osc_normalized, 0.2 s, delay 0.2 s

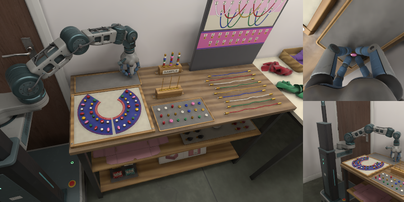R 294 -644 23, 0 0 -100, 100 4 0, 22, tips 0 -20 157, 21 0 157, 0 21 157, -21 0 157. Base. Camera -612 -480 787, 63 -23 -74, -26 -96 7

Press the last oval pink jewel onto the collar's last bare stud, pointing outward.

[0.000, 0.000, 0.000, 0.000, 0.000, 0.000, 0.78, 0.000, 0.021, -0.001, -0.021, 0.000, 0.000, 0.000, -0.024, -0.001, 0.020, 0.000, 0.000, 0.000, 0.000, 0.000]
